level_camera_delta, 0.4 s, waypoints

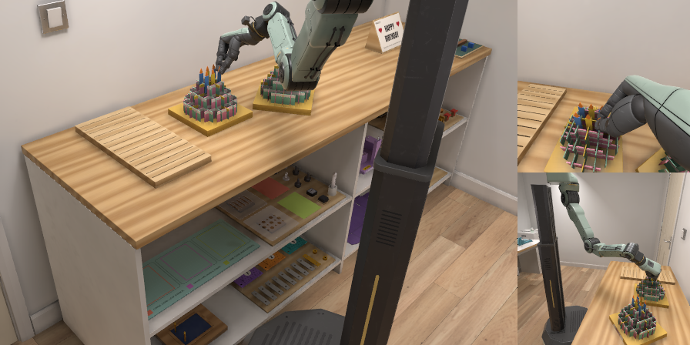R -101 734 1724, -40 86 -32, -60 2 80, 0, tips 19 42 150, 23 60 150, 8 53 80, -13 50 72. Base. Camera 914, 2 56 83, 100 -4 0

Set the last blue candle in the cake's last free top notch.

R500499500500500500507t500496499i498513501m500500507r500499506 B500500500
